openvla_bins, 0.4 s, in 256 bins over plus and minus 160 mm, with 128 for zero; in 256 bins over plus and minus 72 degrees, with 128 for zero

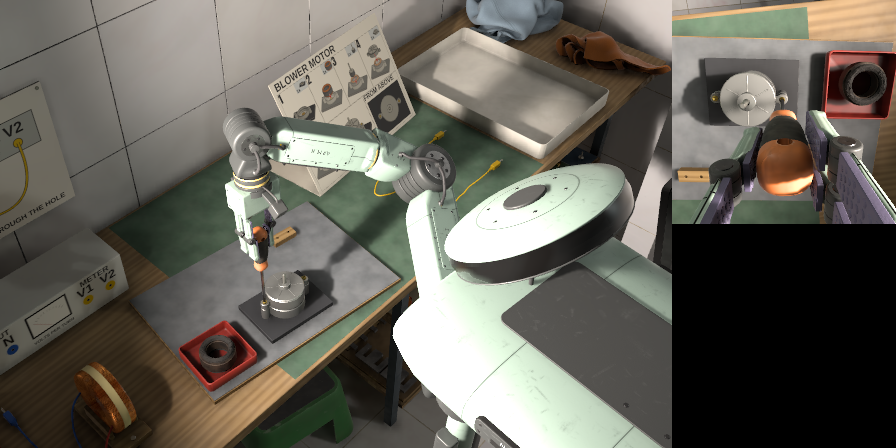R -144 34 1473, 2 75 66, -75 45 -48, 31. Base. Camera 2148, 0 -72 -70

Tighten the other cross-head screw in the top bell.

128 129 129 128 177 175 0 128 128 128
